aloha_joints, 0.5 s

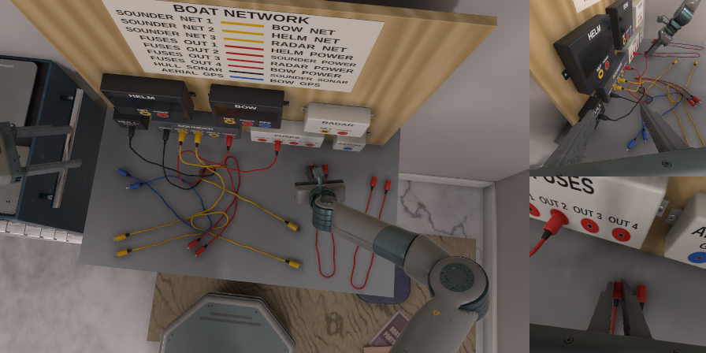R joints 80 38 -122 96 -149 41 87, 694 -221 17, 58 11 -81, 18 -98 0, 15. L joints 78 72 -88 90 -45 50 -67, 631 379 266, 36 -72 -59, -89 -45 0, 77. Torso joints 828. Base. Camera 394 -110 1271, 21 2 -98, 11 -99 0
[1.369, 1.254, -1.535, 1.565, -0.778, 0.871, -1.169, 0.60, 1.405, 0.655, -2.125, 1.673, -2.606, 0.720, 1.515, 0.12, 0.828, 0.000, 0.000, 0.000]

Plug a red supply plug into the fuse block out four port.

[1.371, 1.254, -1.534, 1.566, -0.778, 0.872, -1.167, 0.60, 1.533, 0.654, -2.096, 1.820, -2.483, 0.922, 1.587, 0.00, 0.827, 0.000, 0.000, 0.000]
